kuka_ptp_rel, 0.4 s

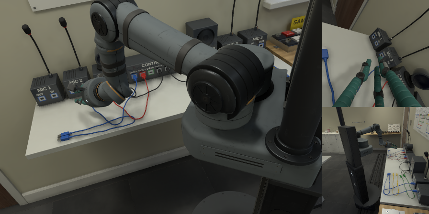R joints -87 106 69 102 15 -64 107, 656 -32 857, 86 -25 -44, 43 -11 90, 27. Torso joints 764. Base. Camera 0 520 1389, 38 -68 -63, -91 -40 -11

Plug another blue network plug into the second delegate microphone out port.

PTP_REL {A1 -0.90, A2 8.61, A3 0.69, A4 3.18, A5 -23.28, A6 -5.20, A7 3.69}
SET_torso({t1 3.9})
